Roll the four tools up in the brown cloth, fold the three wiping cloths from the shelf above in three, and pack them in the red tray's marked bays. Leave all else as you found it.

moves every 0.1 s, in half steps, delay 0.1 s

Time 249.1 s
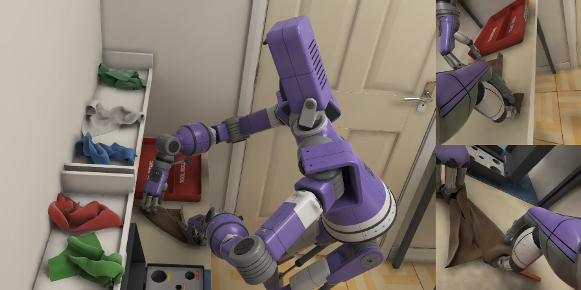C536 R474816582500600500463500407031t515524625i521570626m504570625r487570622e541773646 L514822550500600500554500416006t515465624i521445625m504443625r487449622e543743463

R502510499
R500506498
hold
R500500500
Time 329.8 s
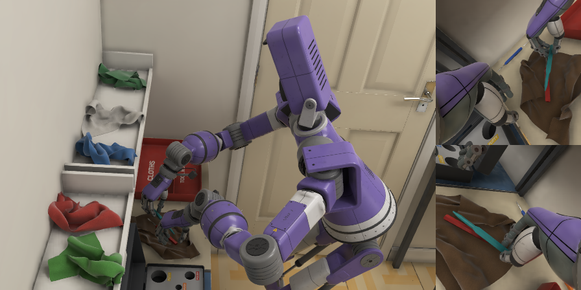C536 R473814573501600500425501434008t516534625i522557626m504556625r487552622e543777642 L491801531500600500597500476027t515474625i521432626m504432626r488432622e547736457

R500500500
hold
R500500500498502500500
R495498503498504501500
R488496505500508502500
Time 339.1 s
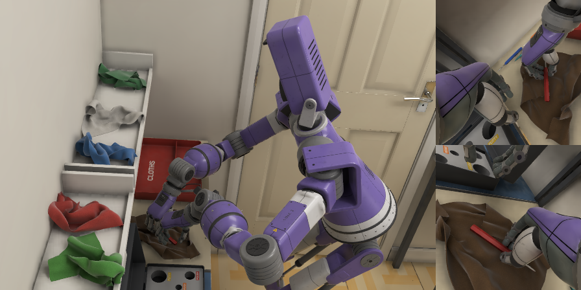C536 R479822560500600499434500425010t515533625i521559625m504558626r487555622e543780634 L491801531500600500597500476027t515474625i521432626m504432626r488432622e547736457

R500502502t501507498i500497499m500497499r500499500
Rt501512497i500495498m500496499r500499500
Rt501516495i500493497m500495498r501498499
hold
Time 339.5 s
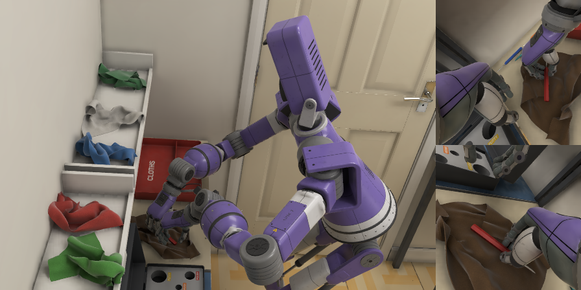C536 R479822560500600499434500425009t515533624i521558626m504557626r487552622e543780634 L491801531500600500597500476027t515474625i521432626m504432626r488432622e547736457

hold
R500502500t501514496
Rr500499500
hold
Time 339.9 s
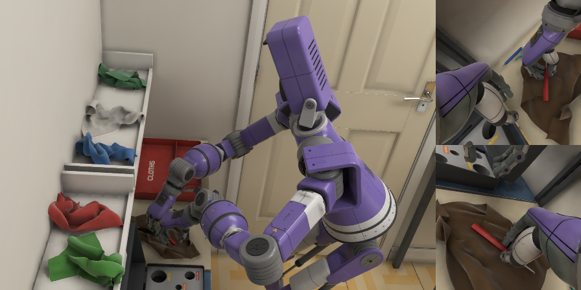C536 R479822560500600500434500425008t515534624i521558625m504556625r488552621e543780634 L491801531500600500597500476027t515474625i521432626m504432626r488432622e547736457

hold
hold
R500498500
R500496502
R499490504500502500500
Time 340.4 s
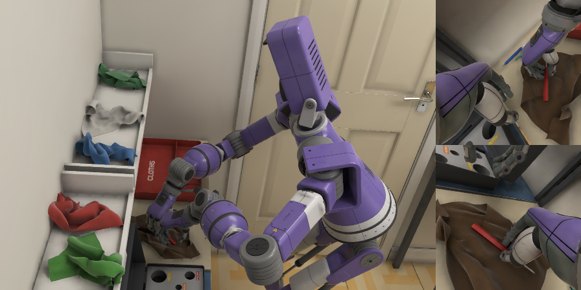C536 R479822560501600500434500425008t515534624i522558625m504556626r488552622e543780634 L491801531500600500597500476027t515474625i521432626m504432626r488432622e547736457

R497484503
R497480505500502500500
R497480505500502500500
R497480505500504500500
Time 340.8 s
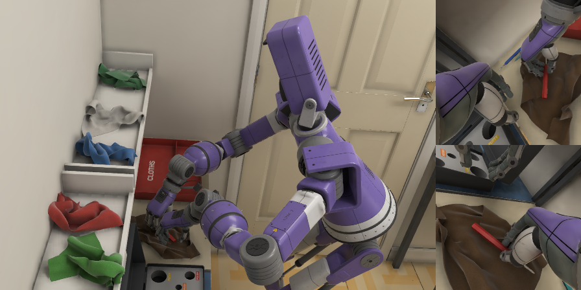C536 R479819561501600500433500426008t515535624i522558625m504556626r488552622e543780635 L491801531500600500597500476027t515474625i521432626m504432626r488432622e547736457

R497480505
R497482505502502500500
R497484503
R498488501500502500500
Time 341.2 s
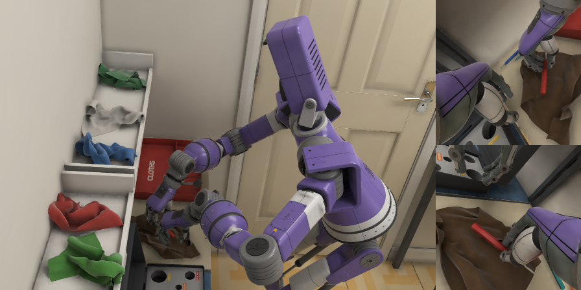C536 R478815562500600500432500427008t515535624i522558625m504556626r488552622e542779636 L491801531500600500597500476027t515474625i521432626m504432626r488432622e547736457

R500492502
R500496502
hold
hold
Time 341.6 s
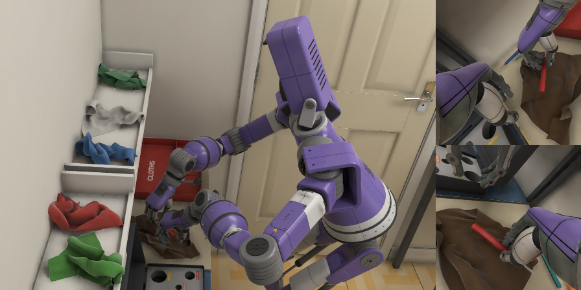C536 R478814562500600500431500428008t515535624i522558625m504556626r488552622e542778636 L491801531500600500597500476027t515474625i521432626m504432626r488432622e547736457

hold
R494498507500504502500
R488496515500508502500
R481494526497512503500
R476492531497516503500
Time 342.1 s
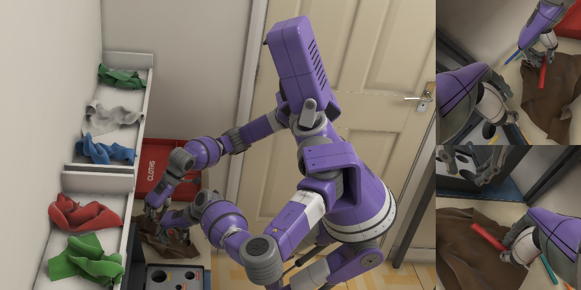C536 R476813564499600500428499430008t516535624i522558625m504556626r488552622e542778637 L491801531500600500597500476027t515474625i521432626m504432626r488432622e547736457

R470490538497518503500
R467488541497520505500
R466490543497522505500
R466490545497522505500
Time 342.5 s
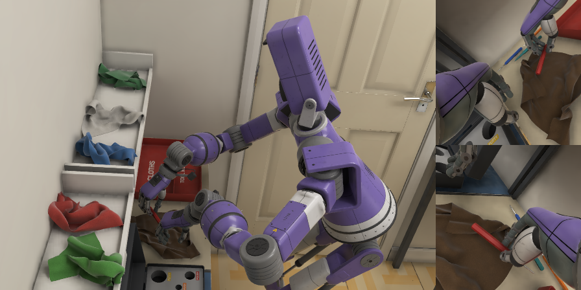C536 R470811572496600497420495440008t516535624i522558625m504556626r488552622e543778639 L491801531500600500597500476027t515474625i521432626m504432626r488432622e547736457

R463492546497520505500
R460496550497518505500
R460500552499518506500
R458500553499518506500
